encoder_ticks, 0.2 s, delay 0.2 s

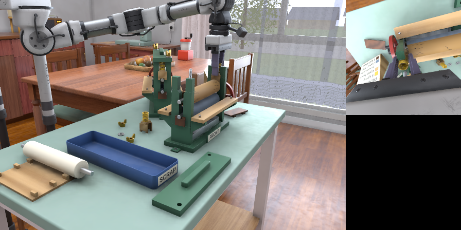R joints -44 99 83 66 -96 -100 -7, 860 106 1045, 1 0 -100, -30 -96 0, 27. Torso joints 659. Base. Camera 965 -887 1229, -24 91 -33, 97 26 1
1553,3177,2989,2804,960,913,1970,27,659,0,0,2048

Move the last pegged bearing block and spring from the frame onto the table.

1577,3236,2972,2743,926,865,1995,0,660,0,0,2048
